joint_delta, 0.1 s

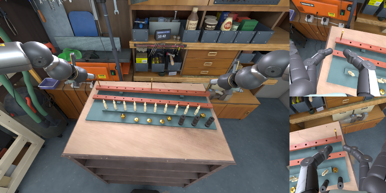R joints 123 61 -130 116 -52 -29 -123, 635 -357 213, 68 -13 -72, -17 -99 1, 24, tips 0 -22 145, 23 103 129, 0 20 146, -23 103 129. L joints 119 60 -125 114 -53 -28 -126, 644 348 215, 68 10 -73, 14 -99 -1, 24, tips 0 22 144, 23 -101 131, 0 -20 147, -23 -101 131. Torso joints 882. Base. Head 3 48. Camera 133 5 647, 67 3 -74, 5 -100 0

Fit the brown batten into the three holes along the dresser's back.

R356497557475614348448501t500501499i500500500m500500500r500500500 L384479515467645369439501t500500500i500497497m500499500r500497497 T501 B500500500
